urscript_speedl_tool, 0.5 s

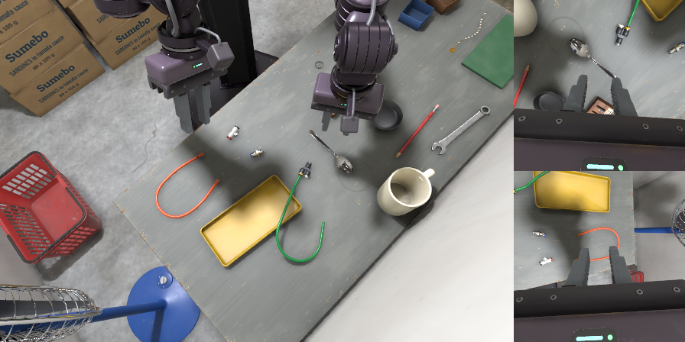R -138 489 262, -8 89 -45, -68 -38 -63, 26. L 114 604 299, -3 100 -8, -97 -1 25, 32. Camera 730, -7 94 33, 100 7 0

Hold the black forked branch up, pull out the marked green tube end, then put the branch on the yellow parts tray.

speedl(in_tool([0.015, -0.084, -0.018, -0.24, 0.32, -0.55]), a=5) # right
rq_move(195) # right
speedl(in_tool([0.054, 0.049, 0.028, -0.03, 0.07, 0.30]), a=5) # left
rq_move(181) # left
